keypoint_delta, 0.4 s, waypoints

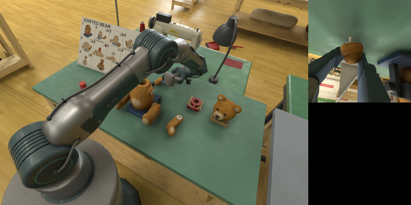R 104 647 736, -59 73 33, -48 0 -88, 40. Base. Camera 1551, 5 75 66, 100 -6 0

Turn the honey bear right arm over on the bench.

R492498505540527497527528472 B500500500
